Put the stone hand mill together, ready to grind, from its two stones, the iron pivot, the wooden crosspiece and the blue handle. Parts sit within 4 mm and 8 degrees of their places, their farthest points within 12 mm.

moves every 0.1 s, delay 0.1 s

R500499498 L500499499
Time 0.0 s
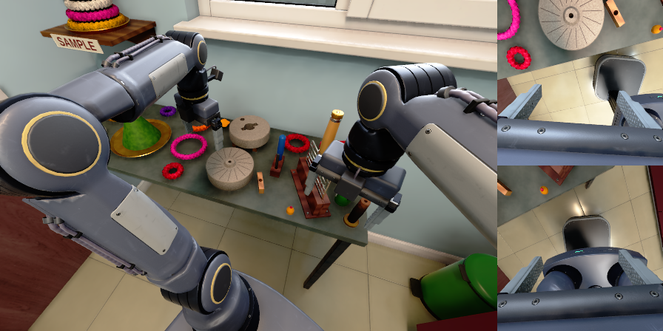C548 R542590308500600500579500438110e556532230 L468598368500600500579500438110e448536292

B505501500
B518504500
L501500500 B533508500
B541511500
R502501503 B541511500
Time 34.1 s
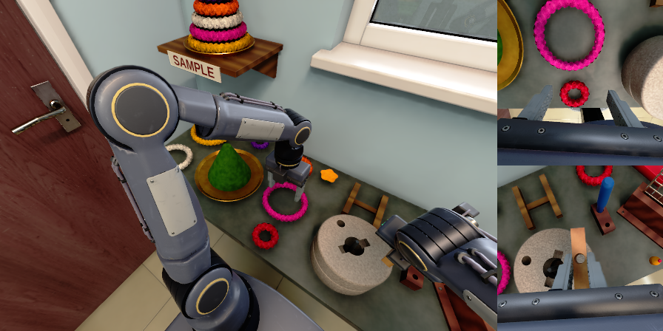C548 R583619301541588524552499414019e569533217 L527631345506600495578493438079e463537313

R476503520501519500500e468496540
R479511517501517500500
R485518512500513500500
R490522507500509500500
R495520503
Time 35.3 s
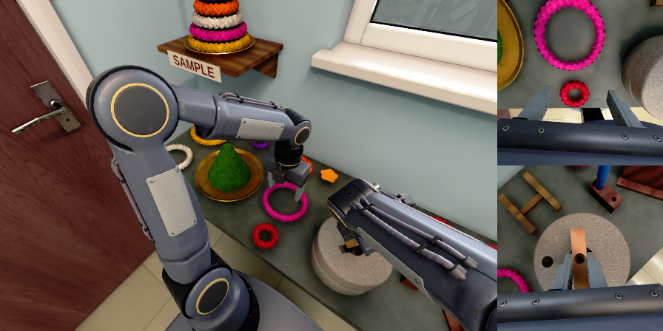C548 R572629309547588512526500403019e553533238 L527631345506600495578492438079e463537312

R499504499
R499509499
R499515499
R499520499
R500518499
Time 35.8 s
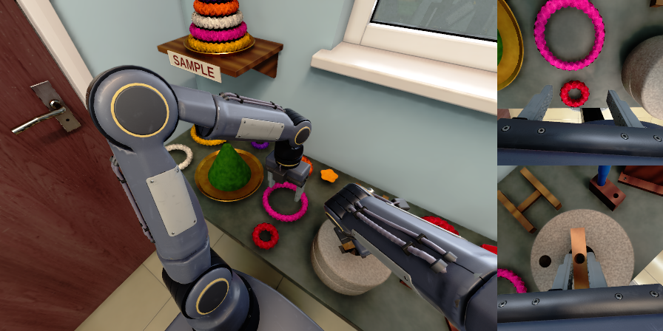C548 R572634310547588512526500403019e551534241 L527631345506600495578492438079e463537313

R500512499
R500506498
R500503498
R500502497
R500503497
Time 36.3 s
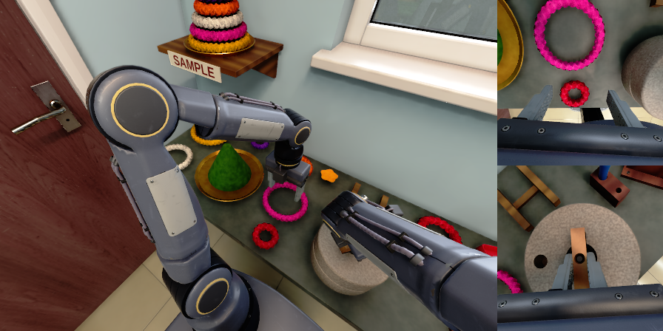C548 R572639310547588513526500403019e550535245 L527631345506600495578492438079e463537313

R500506497
R500509498
R500513498
R500515498
R500515498
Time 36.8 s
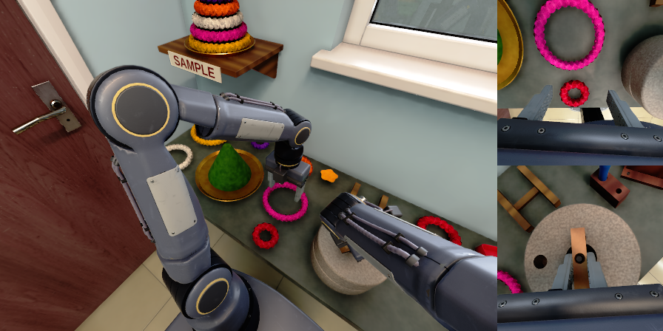C548 R572639310548587514526501403019e549535246 L527631345506600495578492438079e463537313

R500514498498500502500
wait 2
R500506499
R500501499
R501500498
R502501498
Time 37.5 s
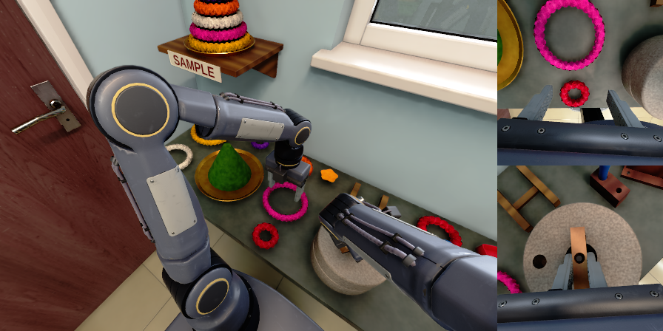C548 R572639310548587513526500403019e549535245 L527631345506600495578492438079e463537313

R501501498500501501500
R500502498
R500502499
R500503499
R500506499
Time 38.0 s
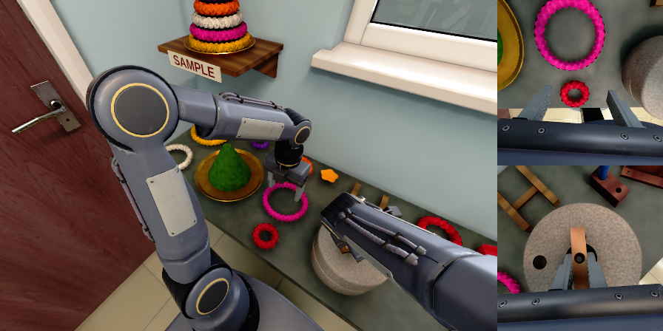C548 R572640310548587513525500403019e549535245 L527631345506600495578492438079e463537313

R500509498
R500512498
R500515498
R500516498
hold
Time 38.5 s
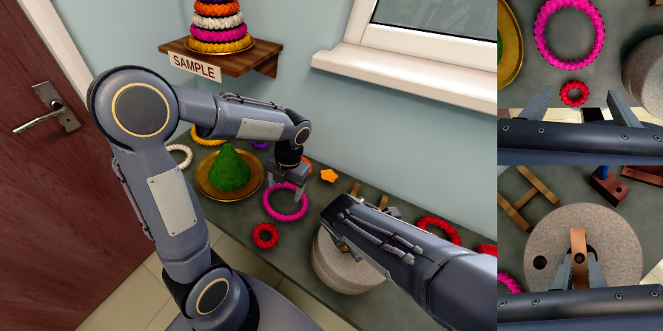C548 R572640310548587514525502403019e548535246 L527631345506600495578492438079e463537313

hold
R500507498
R500501499
R500500498
R500501497
hold
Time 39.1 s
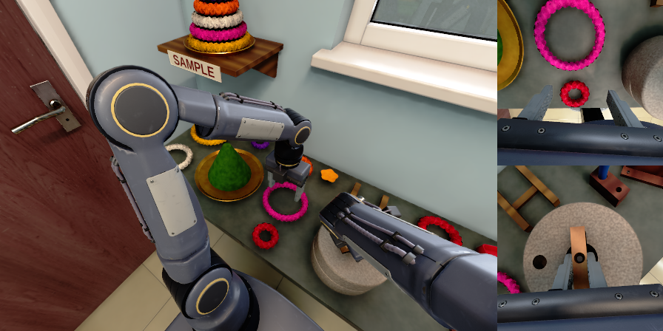C548 R572640310547587512525500403019e549535245 L527631345506600495578492438079e463537312

R500502498
hold
R500503499
R500506499
R500509498
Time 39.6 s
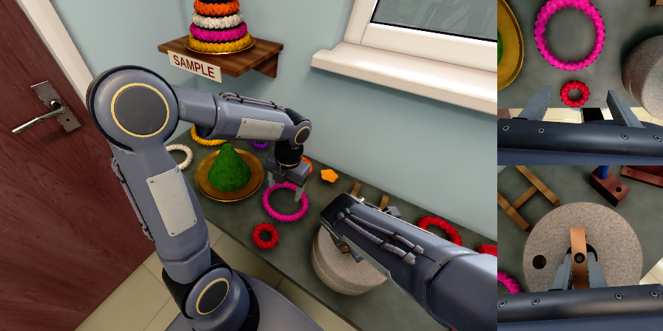C548 R572640310548587513525500403019e548535246 L527631345506600495578492438079e463537313

R500512498
R500515498
hold
R500516498
hold
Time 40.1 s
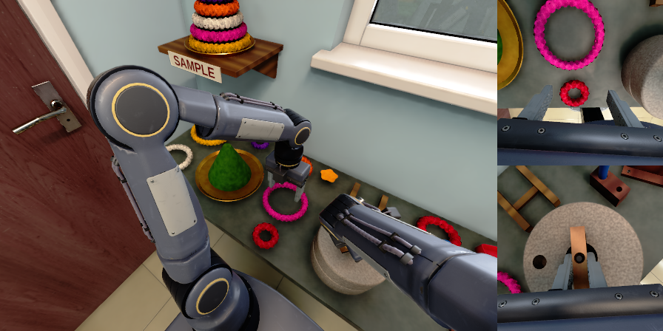C548 R572640310548587514525502403019e548535246 L527631345506600495578493438079e463537313

hold
R500507498
R500500499
R500499498
R501499498
hold
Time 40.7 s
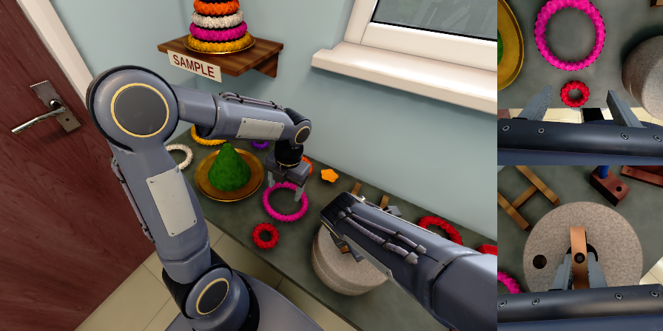C548 R572640309547587512525500403019e549535245 L527631345506600495578492438079e463537312

R500500497
hold
R500501497
R500501497
R500501497
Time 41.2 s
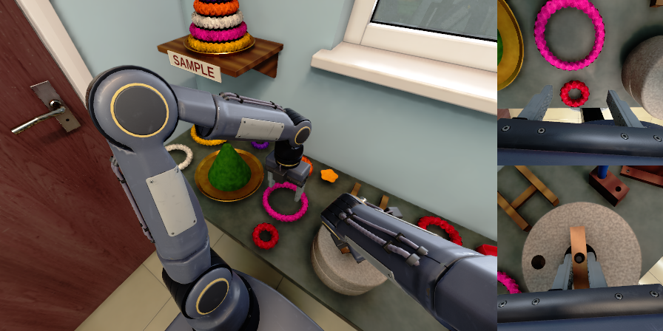C548 R572640309547587512525500403019e549535245 L527631345506600495578492438079e463537312

hold
R500502497
R500503498
R500504498
hold
hold
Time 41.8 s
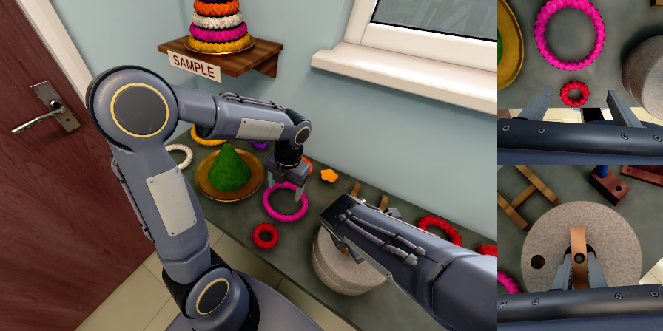C548 R572641309547587513525500403019e549535246 L527631345506600495578492438079e463537312

hold
R500504498
R500507499
R500509499
R500510499
hold
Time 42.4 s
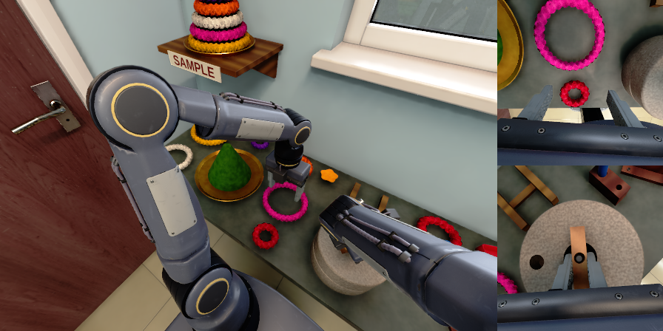C548 R572642309547587512525500403019e548535247 L527631345506600495578492438079e463537313

hold
hold
R500507499
R500508499
R500508499
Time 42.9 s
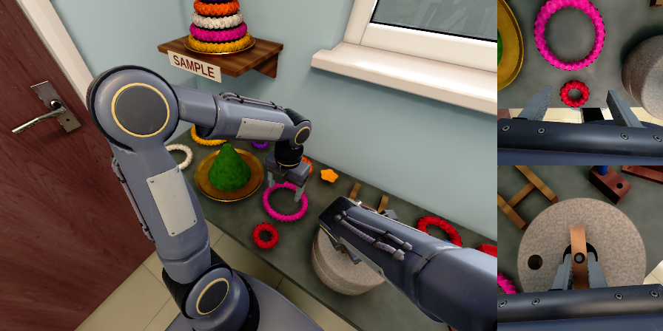C548 R572643310547587512525500403019e547536248 L527631345506600495578492438079e463537313

R500508499
hold
hold
R500503499500499502510
R500500499500499502507
R500499499
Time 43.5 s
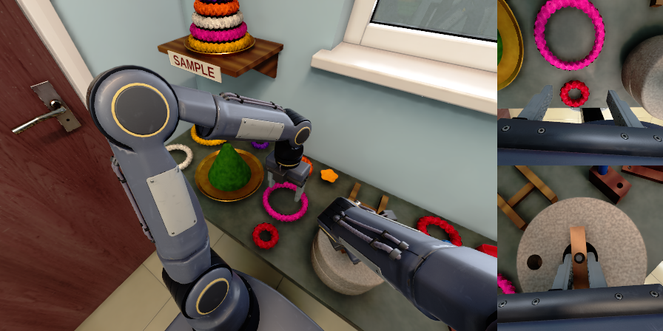C548 R572644309547587512525500403019e547536248 L527631345506600495578492438079e463537313

R500499499500500501500
hold
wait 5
R501500499
hold
hold
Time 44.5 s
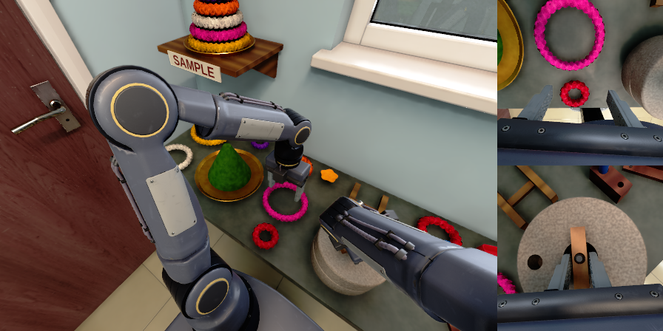C548 R572644309546588512525500403026e548536248 L527631345506600495578492438079e463537312

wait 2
R500499498
R500493498
R500484499
R500471499
R501459499
R505451499500500501500
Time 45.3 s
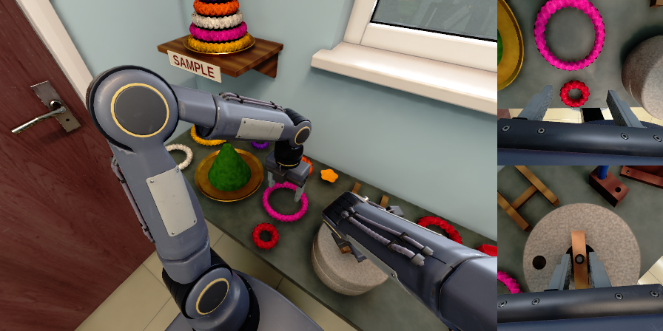C548 R572637309546588512525500403026e550534243 L527631345506600495578492438079e463537312

R509451498499500502500
R517463497498500504500
R524478497498500506500
R534491497498500509500
R543498496497500511500
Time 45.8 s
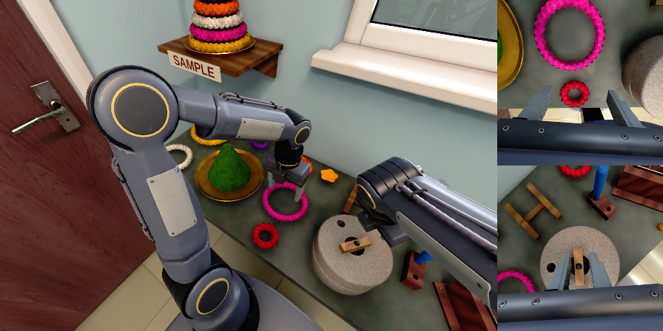C548 R579617309541591511525500403026e561532231 L527631345506600495578492438079e463537313

R548501495497500512500
R550501496497500512500
R552500495497500513500
R552501495497500513500
R550501496497500512500
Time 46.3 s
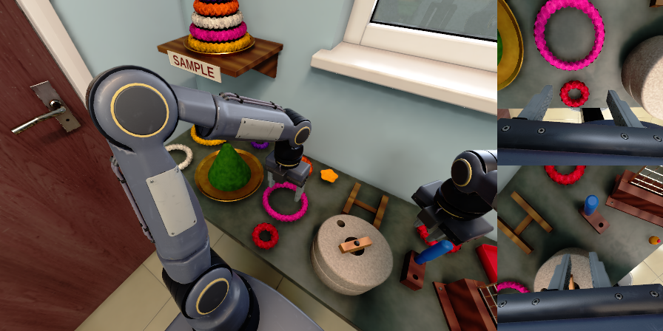C548 R605616307519598505525500403026e571534233 L527631345506600495578492438079e463537312

R547502496497500512500
R534508497498500509500
R520514497499500505500
R508515498
R502514499
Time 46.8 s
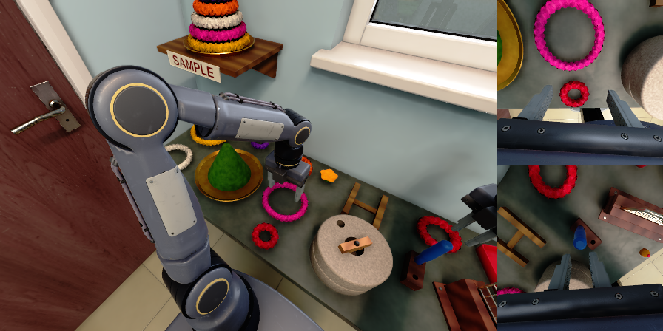C548 R625620306500600500525500403026e582540244 L526631345506600495578493438079e462537312

R500509499
R500503499500500500500
hold
hold
hold
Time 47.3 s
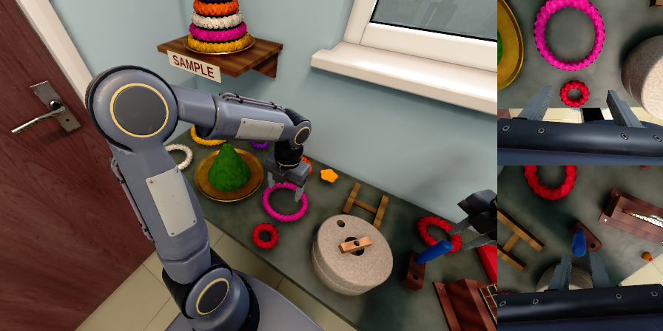C548 R626624306500600500525500403026e583540245 L526631345506600495578492438079e462537312

hold
R499499499
hold
R499499500
hold
hold
hold
R499499499500500500524
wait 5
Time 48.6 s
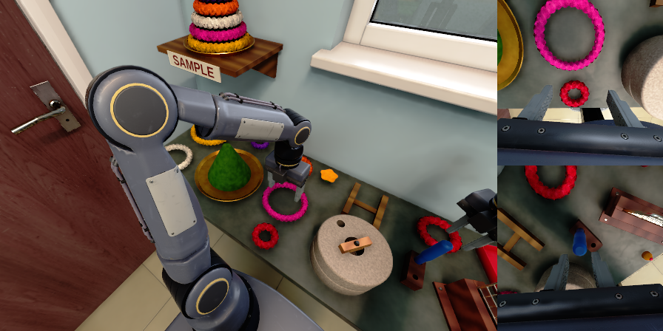C548 R626624306500600500525500403040e583540245 L526631345506600495578492438079e462537312

hold
hold
R499503499
R499508499
R499515499
R499522499
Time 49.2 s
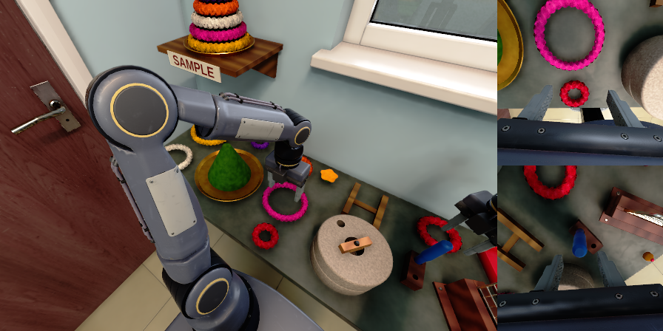C548 R626628306500600500525500403050e583541246 L526631345506600495578492438079e463537312

R499526500
R499527499
R499523499
R499516499
R499510500
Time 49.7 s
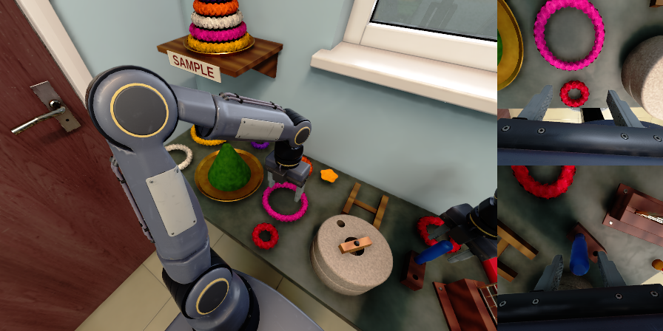C548 R626639306500600500525500403050e585543250 L526631345506600495578492438079e462537312

hold
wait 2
R500499499500500500460
R500499499500500500460
R499499499500500500460
hold
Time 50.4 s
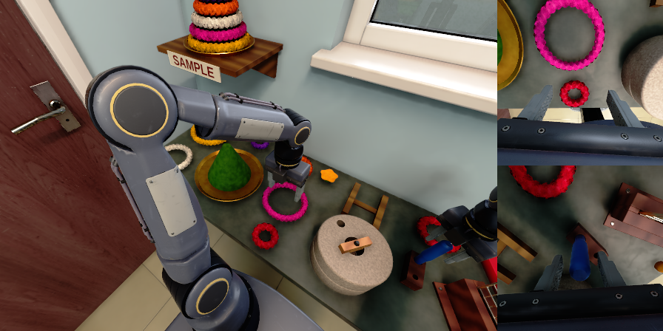C548 R626641306500600500525500403050e585544251 L526631345506600495578492438079e462537312

R499499499500500500463
R500500499
hold
hold
R500496499
R500491499
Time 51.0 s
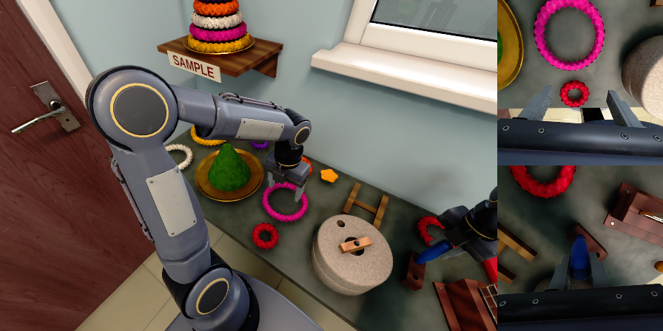C548 R626641306500600500525500403025e585544251 L526631345506600495578492438079e463537312

R499481499
R499469499
R494461501
R485458504
R475460508
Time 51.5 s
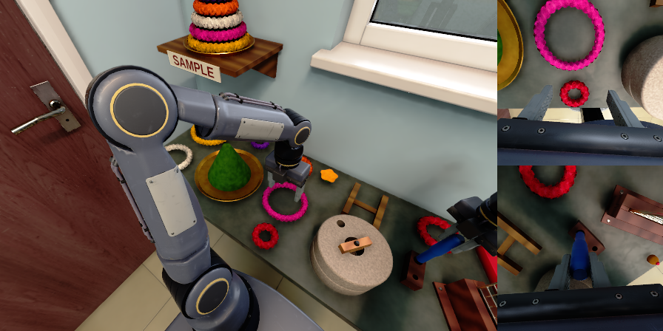C548 R625629306500600500525500403025e583541247 L526631345506600495578493438079e462537312

R466465511
R460470513
R456474514
R456478514
R455479515
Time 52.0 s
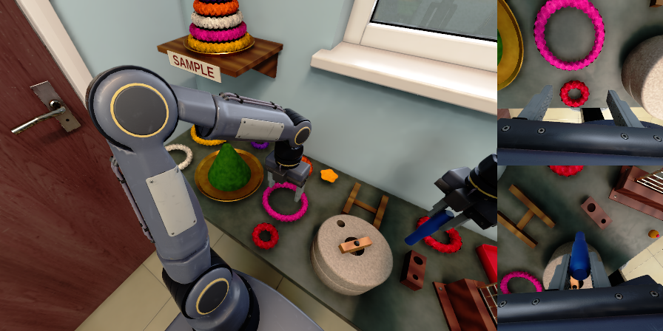C548 R607612312500600500525500403025e575537242 L526631345506600495578493438079e463537312

R454481515
R456484514
R457487513
R459490513
R463496511e484500510
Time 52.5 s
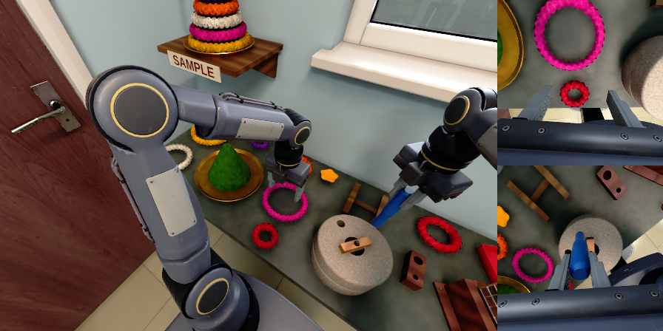C548 R583602320500600500525500403025e568536244 L527631345506600495578493438079e463537312

R466503510
R474510508
R485516504
R493519501
R498517499
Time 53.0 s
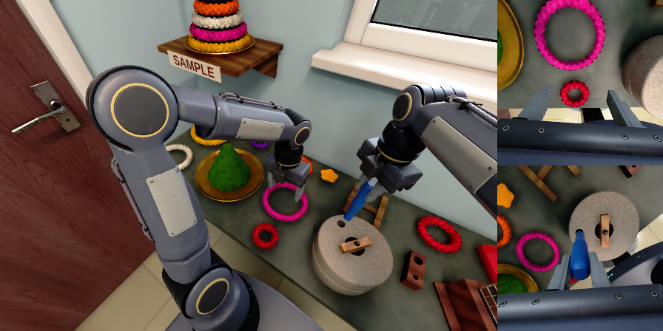C548 R568605326500600500525500403025e562536248 L527631345506600495578492438079e463537312

R500511499
R500504499
hold
hold
hold
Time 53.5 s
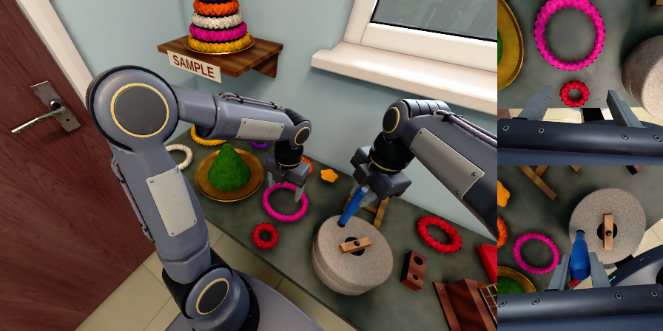C548 R568611326500600500525500403025e562536249 L527631345506600495578492438079e463537312

hold
hold
R501499498
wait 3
R500504499
R499508499
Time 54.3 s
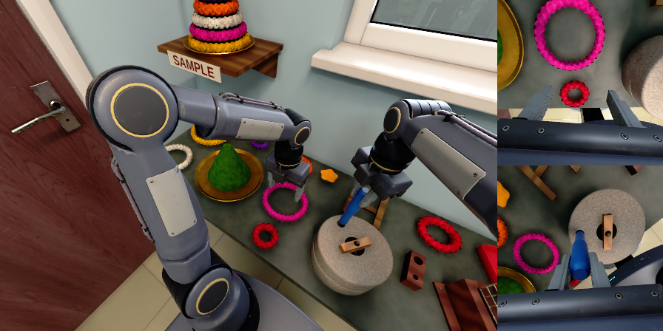C548 R568611326500600500525500403025e562536249 L527631345506600495578492438079e463537312

R499511499
R500512498
R500515498
R500517499
R500523499
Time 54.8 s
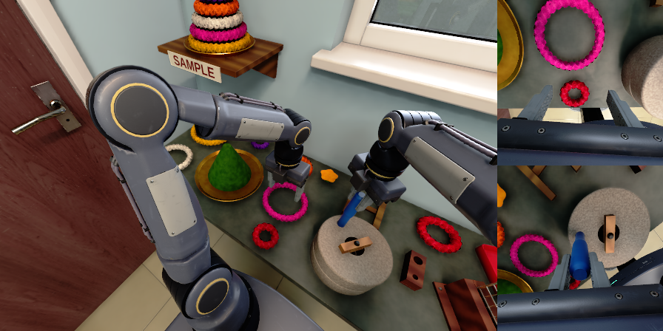C548 R568616326500600501525501403025e562537250 L527631345506600495578492438079e463537313

R501528499
R501530498
R501529498
R500528498
R500525498
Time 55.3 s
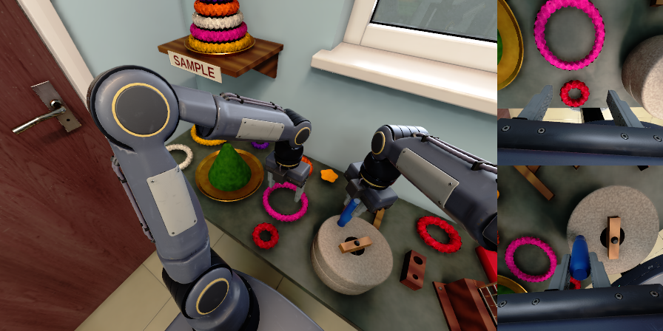C548 R568624326500600501525501403025e562538253 L527631345506600495578492438079e463537313

R500521498
R500518498
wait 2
R500511498
R500507498
R500502498
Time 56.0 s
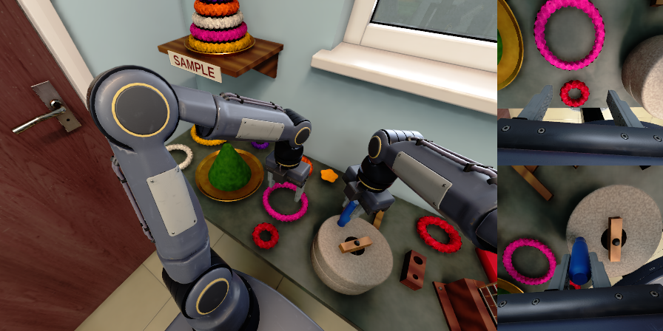C548 R568626326500600500525500403025e562538253 L527631345506600495578492438079e463537313

R500498498
hold
R500497498
hold
hold
R500497498500500500530
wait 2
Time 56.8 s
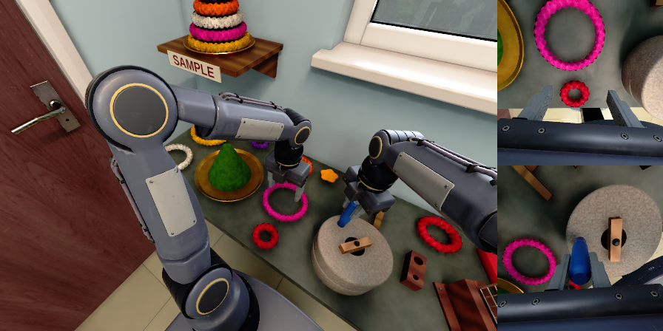C548 R568626326500600500525500403025e562538252 L526631345506600495578492438079e463537312

hold
hold
hold
hold
hold
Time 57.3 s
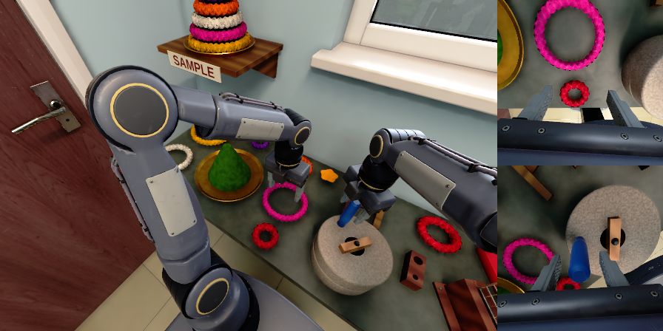C548 R568625326500600500525500403055e562538252 L527631345506600495578492438079e463537312

hold
R500495499
R500488499
R499476499
R499466498
R500459496
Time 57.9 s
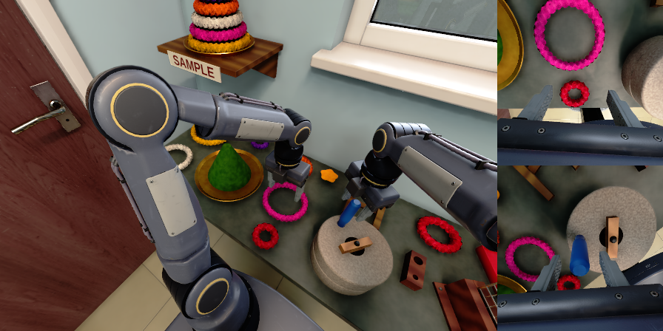C548 R568620326500600500525500403055e562537251 L527631345506600495578492438079e463537312

R500457493
R499462485
R498471476
R498480467
R498487465
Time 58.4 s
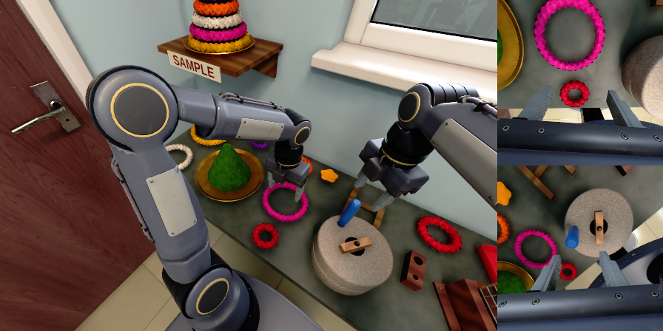C548 R567600320500600500525500403055e563534242 L527631345506600495578492438079e463537312

R498493473
R499495482
R500497491
hold
hold
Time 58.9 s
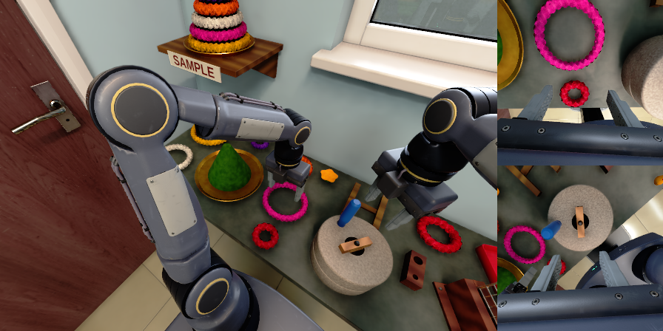C548 R567596308500600500525500403055e566533230 L527631345506600495578492438079e463537313

hold
hold
hold
hold
hold
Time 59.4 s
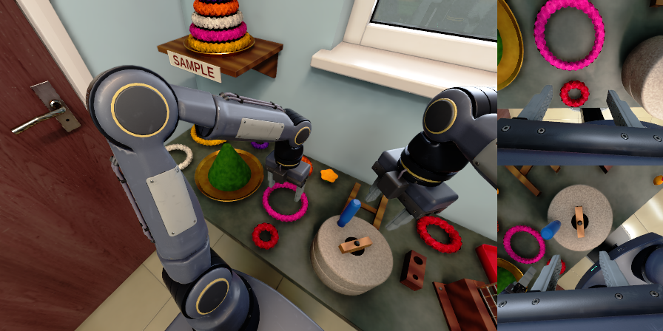C548 R567596308500600500525500403055e566533230 L527631345506600495578492438079e463537313

hold
hold
hold
hold
hold
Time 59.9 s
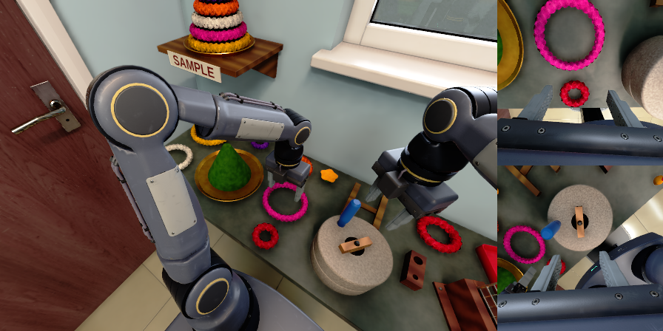C548 R567596308500600500525500403055e566533230 L527631345506600495578492438079e463537313

done
